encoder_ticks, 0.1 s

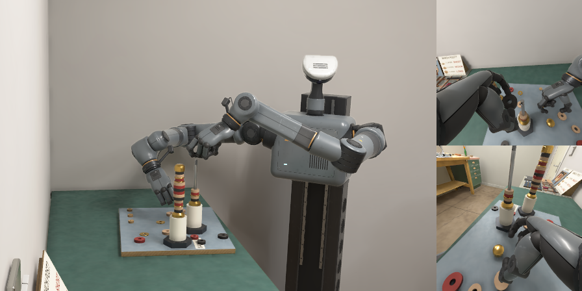R joints -6 80 10 107 116 -73 -15, 450 -368 75, -32 33 -89, 81 58 -7, 28, tips 17 15 108, 27 77 109, 6 44 75, -13 40 66. L joints 85 17 -50 89 67 -76 66, 534 -230 269, -25 -35 -90, -89 45 7, 17, tips 17 -23 108, 26 -68 109, 6 -45 66, -13 -42 59. Torso joints 615. Camera 2174 550 648, -90 -40 -18, -41 91 4
1975,2958,2157,3271,3371,1216,1874,28,17,15,108,27,77,109,6,44,75,-13,40,66,3010,2247,1476,3063,2807,1185,2800,17,17,-23,108,26,-68,109,6,-45,66,-13,-42,59,615

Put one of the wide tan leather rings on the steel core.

1902,2940,2191,3253,3376,1198,1802,28,17,15,108,27,77,109,6,44,75,-13,40,66,3032,2214,1469,3040,2799,1186,2820,2,17,-25,107,26,-64,107,6,-45,65,-13,-42,58,615
